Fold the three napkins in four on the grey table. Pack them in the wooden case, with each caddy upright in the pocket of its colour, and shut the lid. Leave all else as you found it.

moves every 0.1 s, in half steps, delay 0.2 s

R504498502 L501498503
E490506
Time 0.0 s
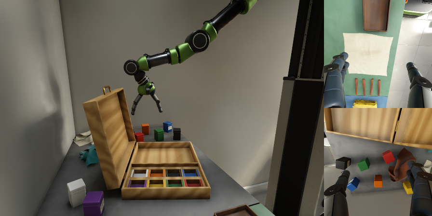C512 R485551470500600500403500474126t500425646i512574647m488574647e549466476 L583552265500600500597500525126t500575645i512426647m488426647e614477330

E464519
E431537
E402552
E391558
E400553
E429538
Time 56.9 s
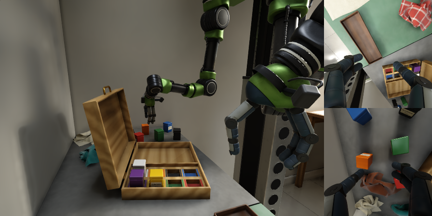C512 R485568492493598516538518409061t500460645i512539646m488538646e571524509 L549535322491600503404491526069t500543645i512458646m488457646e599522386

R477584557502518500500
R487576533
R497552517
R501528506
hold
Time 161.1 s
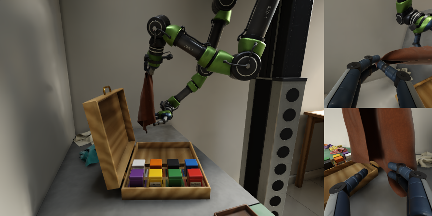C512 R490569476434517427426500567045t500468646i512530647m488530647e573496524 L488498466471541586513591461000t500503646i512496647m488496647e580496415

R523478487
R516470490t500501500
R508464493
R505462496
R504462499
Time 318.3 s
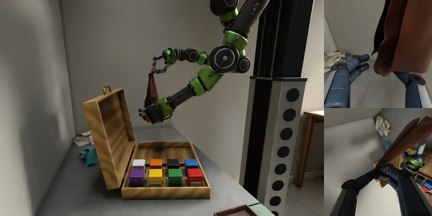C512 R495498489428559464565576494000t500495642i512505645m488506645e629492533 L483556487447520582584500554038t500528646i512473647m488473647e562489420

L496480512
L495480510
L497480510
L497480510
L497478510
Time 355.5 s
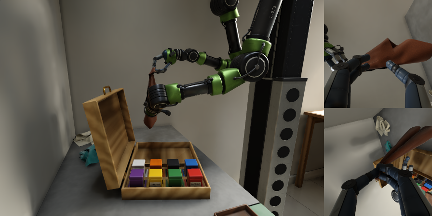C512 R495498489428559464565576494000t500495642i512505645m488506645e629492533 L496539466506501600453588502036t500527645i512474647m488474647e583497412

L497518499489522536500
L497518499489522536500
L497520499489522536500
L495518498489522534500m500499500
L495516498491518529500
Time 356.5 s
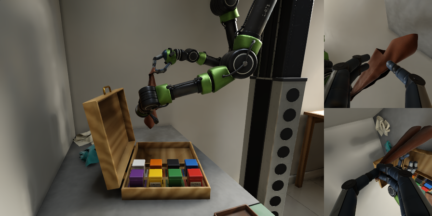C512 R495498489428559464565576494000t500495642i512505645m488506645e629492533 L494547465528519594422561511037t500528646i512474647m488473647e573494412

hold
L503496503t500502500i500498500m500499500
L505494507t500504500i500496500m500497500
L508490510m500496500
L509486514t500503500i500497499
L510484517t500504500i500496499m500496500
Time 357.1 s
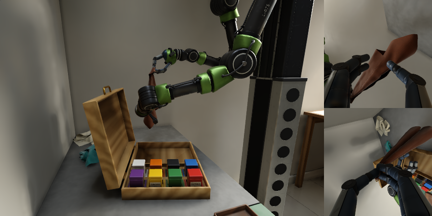C512 R495498489428559464565576494000t500495642i512505645m488506645e629492533 L494547465529521594421560511040t500529646i512472647m488472647e573494412

L509484520
L508486523t500505500i500494500m500494500
L506488521i500496500m500496500
L504490522t500505500i500495500m500495500
L502492523t500503500
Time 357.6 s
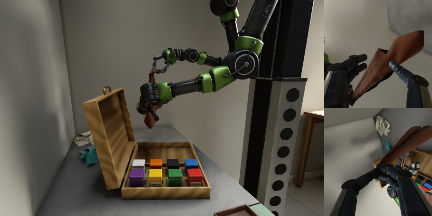C512 R495498489428559464565576494000t500495642i512505645m488506645e629492533 L496544468529521594421560511049t500534646i512468646m488468647e576495413

L501496525
L499498526
L498498524
L496498525
L496498525
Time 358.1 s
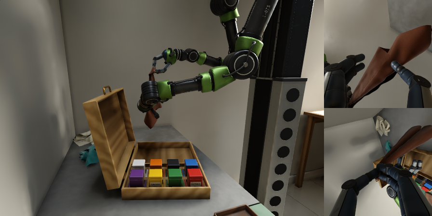C512 R495498489428559464565576494000t500495642i512505645m488506645e629492533 L496543473529521593421560511059t500539645i512462646m488462647e576495414

L496498525
L496498525
L496498525
L497498520
L497498516
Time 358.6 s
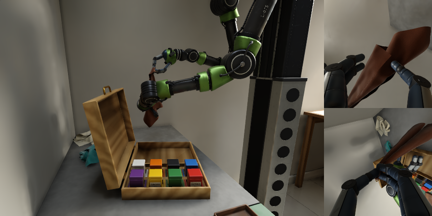C512 R495498489428559464565576494000t500495642i512505645m488506645e629492533 L495543478529521594421560511060t500539645i512462646m488462647e575494415

hold
hold
hold
hold
hold
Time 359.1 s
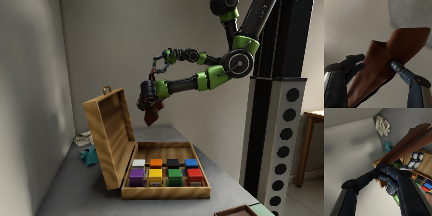C512 R495498489428559464565576494000t500495642i512505645m488506645e629492533 L494543481529521594421560511060t500539645i512462646m488462647e573494416

hold
hold
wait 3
L503498503
L503498508
L505498513
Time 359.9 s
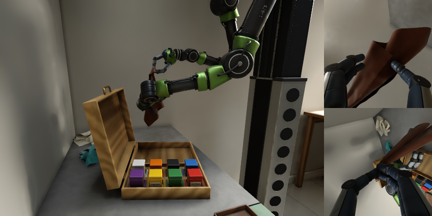C512 R495498489428559464565576494000t500495642i512505645m488506645e629492533 L494543481529521594421560511060t500539645i512462646m488462647e574494416

L506498517
L509498518
L509496520
L513496519
L515496518500502500500
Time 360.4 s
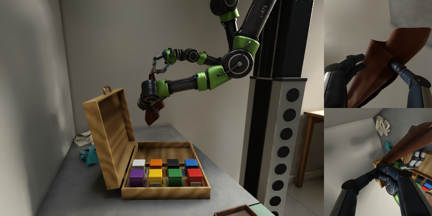C512 R495498489428559464565576494000t500495642i512505645m488506645e629492533 L495543484529521593421560511060t500539645i512462646m488462647e574494417

L518498515
L518496515
L517496513
L519496512
L521498512
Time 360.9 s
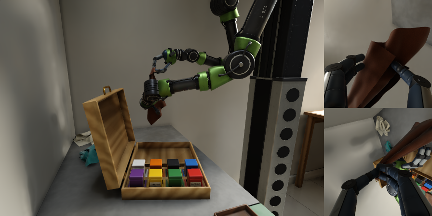C512 R495498489428559464565576494000t500495642i512505645m488506645e629492533 L497542487530521593421560512060t500539645i512462646m488462647e576494418

L522498509
L520498508
L517498505
hold
hold
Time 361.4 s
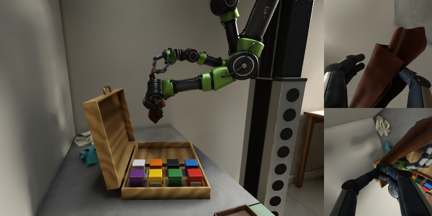C512 R495498489428559464565576494000t500495642i512505645m488506645e629492533 L501542489530521593421560512060t500539645i512462646m488462647e579495418

hold
hold
hold
hold
hold
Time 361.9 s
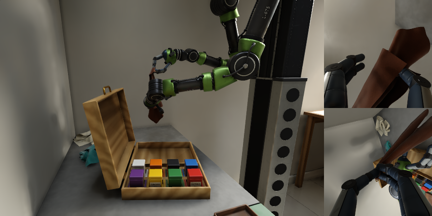C512 R495498489428559464565576494000t500495642i512505645m488506645e629492533 L502542489530521593421560512060t500539645i512462646m488462647e580496418

hold
hold
hold
hold
hold
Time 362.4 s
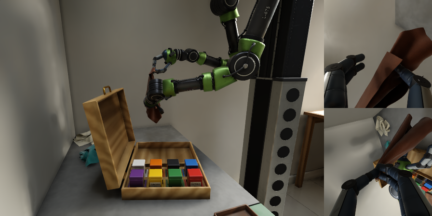C512 R495498489428559464565576494000t500495642i512505645m488506645e629492533 L502542489530521593421560512060t500539645i512462646m488462647e580496418

hold
hold
hold
hold
hold
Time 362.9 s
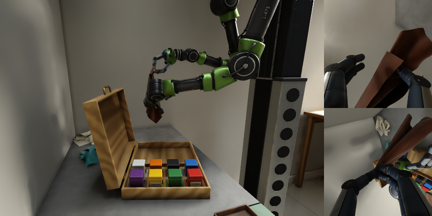C512 R495498489428559464565576494000t500495642i512505645m488506645e629492533 L502542489530521593421560512060t500539645i512462646m488462647e580496418

hold
hold
hold
hold
hold
hold
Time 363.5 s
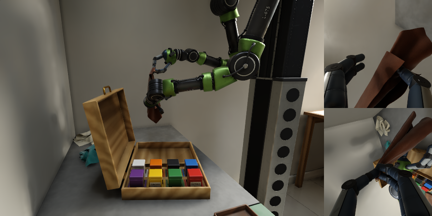C512 R495498489428559464565576494000t500495642i512505645m488506645e629492533 L502542489530521593421560512060t500539645i512462646m488462647e580496418

hold
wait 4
L502500499t500498500i500501500m500501500
L499502498t500494499i500504500m500504499
L499502496t500499500i500501500m500501500
L497502497t500494500i500505500m500505500
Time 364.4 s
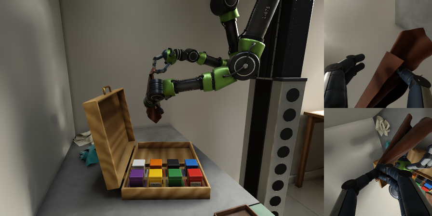C512 R495498489428559464565576494000t500495642i512505645m488506645e629492533 L502542489530521593421560512059t500539645i512462646m488462647e580496418

L497502497t500497500i500503500m500503500
L497502497i500502500m500502500
L499502496t500492498i500507499m500507499
L499502496t500495500i500505500m500505500
L499504496
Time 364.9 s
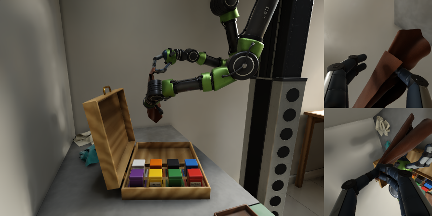C512 R495498489428559464565576494000t500495642i512505645m488506645e629492533 L501543489530521593421560512049t500533645i512467646m488467646e579495418

L496504495t500497501i500504500m500504500
Li500504501m500504501
L496502495500498500500t500496500i500504500m500504500
L499502496i500504500m500505500
L499502496t500497499m500503499
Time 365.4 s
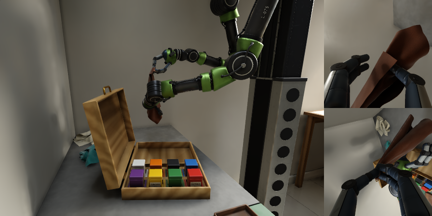C512 R495498489428559464565576494000t500495642i512505645m488506645e629492533 L500544488530521593421560512036t500526645i512473646m488473646e578495418

L499504496t500492498i500506499m500506499
L497504497t500496500i500505500m500505500
L497504497
L497502497t500499502i500504501m500503501
L499502496t500497501i500504500m500504500
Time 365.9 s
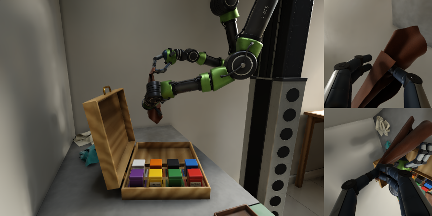C512 R495498489428559464565576494000t500495642i512505645m488506645e629492533 L499544488529521593421560511023t500519644i512479646m488480646e578495418

L499502496t500498500i500502500m500502500
L499504496t500491497i500507498m500508498
L499504496t500486494i500512496m500512496
L499504496498500501500t500485494i500512496m500512496
L497502497i500509497m500509497
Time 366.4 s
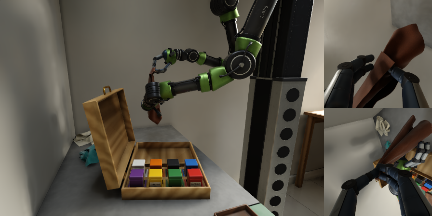C512 R495498489428559464565576494000t500495642i512505645m488506645e629492533 L498545487529521593421560511015t500516645i512484646m488484646e576495418

L497502497t500494498i500506498m500506498
L497502497
Lt500494498m500506498
Li500506498
Lm500507498
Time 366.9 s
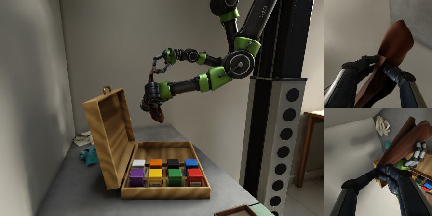C512 R495498489428559464565576494000t500495642i512505645m488506645e629492533 L498546487529521593421560511000t500505641i512493644m488493644e575494418

Lt500493497
Li500506498
Lm500507497
Li500507498m500508497
Lt500492497
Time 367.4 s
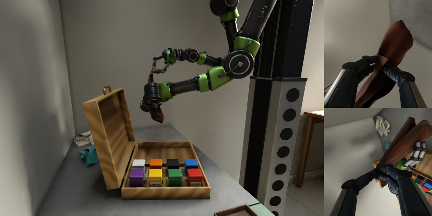C512 R495498489428559464565576494000t500495642i512505645m488506645e629492533 L497546486529521593421560511000t500505642i512494644m488493645e575494418

hold
Li500507497
Lt500491496m500509497
hold
Lm500509496
Li500508497
Lm500509496
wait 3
R503498503502502499500 L504498494496502501500
R503498509506506498500 L506496492489504504500t500490496
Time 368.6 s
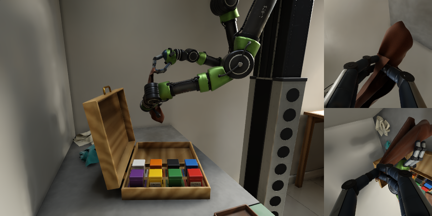C512 R495498489428559464565576494000t500495642i512505645m488506645e629492533 L497546486529521593421560511000t500505642i512495645m488494645e575494418

R502500516509508497500 L509492484480506505500
R500500523513512495500 L510488481473508508500i500508496
R499500528515514495500 L513486476467510510500t500490495m500510496
R500500530517516494500 L515486476465510510500i500509496
R500502530517516494500 L515484476464510511500
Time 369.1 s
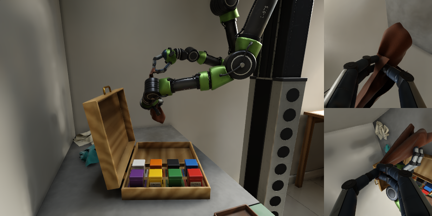C512 R495498491428561468566575495000t500495642i512505645m488506645e628492533 L498546484531530590420559508000t500505643i512494645m488493645e577495417

R500502530517516494500 L515482476464508513500
R500504530517516494500 L515480478465506515500
R500506530516518492500 L515478478466504517500
R501510527516518492500 L513476478466504518500
R501510527517518494500 L515476478466504518500
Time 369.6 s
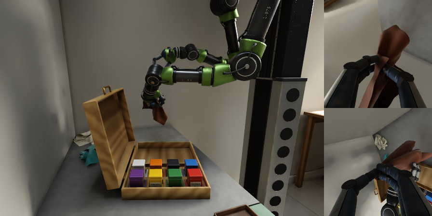C512 R494499498428568484569572496000t500495642i512505645m488506645e627492534 L501543479532555578415552498000t500505643i512494645m488493646e582496417

R501512527517516494500 L514474480469502520500
R501512525517516494500 L514474480469500522500
R501514525519516493500 L515472482470498523500
R502516525519516493500 L515472482470498523500
R502518523518516491500 L515472484471498525500
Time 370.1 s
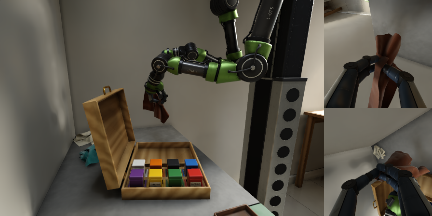C512 R494502504430572500572570496000t500495642i512505645m488506645e624493534 L503539475524574563409539489000t500505643i512494645m488493646e588497417

R502520523516516492500 L515470484473496526500
R503520520514516493500 L516470486474496528500
R502520518515514495500 L514468486477496530500
R504520518 L515468488479494531500
R504522518 L513466489479494531500
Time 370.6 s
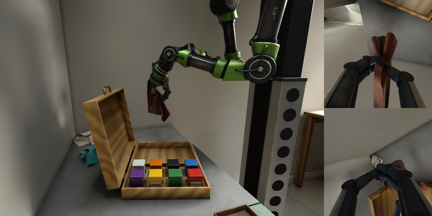C512 R494505509435574515575566496000t500495642i512505645m488506645e621494535 L505534471508587548404519481000t500505643i512494645m488493646e595498416

R506522517 L514466491482492532500
R506524517 L513466493482492532500
R507524514 L513466493482492534500
R507524513 L513466495485492535500
R506524511 L511466496487492534500
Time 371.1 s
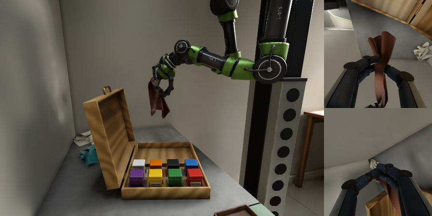C512 R495510512437575520576565496000t500495642i512505645m488506645e621494535 L507528469487592536403496476000t500505643i512495645m488493646e603499413

R506526511 L512468498487492536500
R507526508 L510468499489492536500
R506524506 L511468500491492535500
R508522504 L509472501492492531500
R505518502 L507478502494494525500
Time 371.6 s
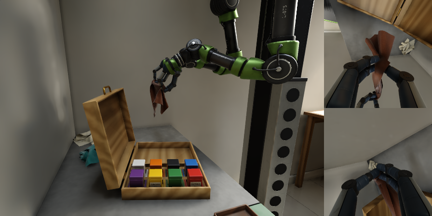C512 R496515514436575520575565496000t500495642i512505645m488506645e624493535 L508522468464589527408471472000t500505643i512495645m488493646e610499408

R505510502 L504486501
R503504501
L502496499499500504500
hold
L502498499
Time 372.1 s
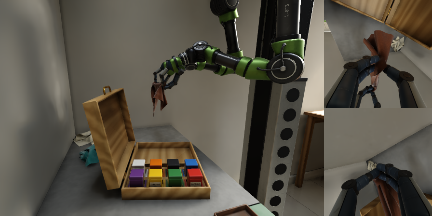C512 R496518515436575520575565496000t500495642i512505645m488506645e625493535 L508518468451584523414459470000t500505643i512495645m488493646e613498404

hold
hold
hold
hold
hold
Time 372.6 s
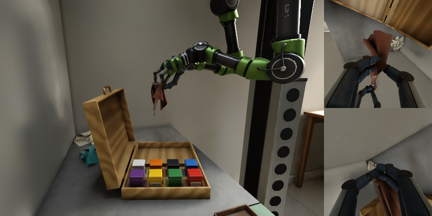C512 R496518515436575520576565496000t500495642i512505645m488506645e625493535 L508518468451584523414458470000t500505643i512495645m488493646e613498404

hold
hold
hold
hold
hold
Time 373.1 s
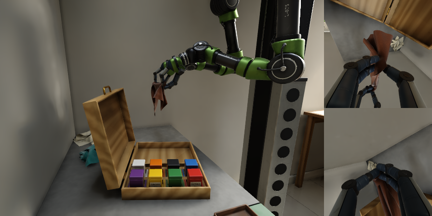C512 R496518515436575520575565496000t500495642i512505645m488506645e625493535 L508518468451584523414458470000t500505643i512495645m488493646e613498404

hold
hold
R500496500 L502504499502502495500
R499490498 L499510498504502488500
R499482496 L497518499508504480500
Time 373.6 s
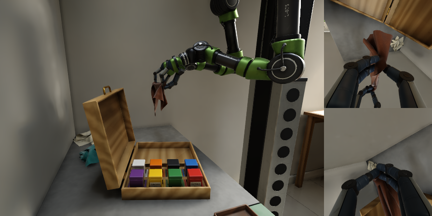C512 R496518515436575520576565496000t500495642i512505645m488506645e625493535 L508518468451584523414458470000t500505643i512495645m488493646e613498404

R496478495 L496524499510506473500
R495474493 L496528499510508469500
R495474491 L494530500511510464500
R496474489 L492530503511510464500
R498474488 L492528503513510464500
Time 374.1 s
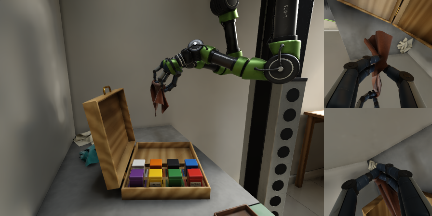C512 R496515514436574520575566496000t500495642i512505645m488506645e624493535 L508522468465589528408473472000t500505643i512495645m488493646e611498407

R498472488498498501500 L492528503513508466500
R498474488496498501500 L492528503516508467500
R499474485494496502500 L491530505518508468500
R501474485492494503500 L492530507521508469500
R500474483492492503500 L491530510521508469500
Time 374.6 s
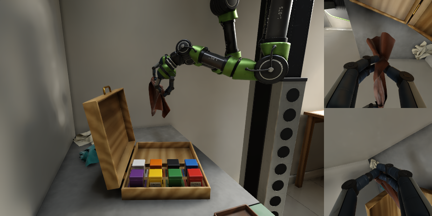C512 R495510512436575519575566496000t500495642i512505645m488506645e622494534 L506529469489592538403498476000t500505643i512495645m488493646e604499412

R501474480491492503500 L490530512522506471500
R501476478491492505500 L490528512523506469500
R502476476491492505500 L490528512523506470500
R503478473489490506500 L491526512526504472500
R504478469487486505500 L493524511527502475500
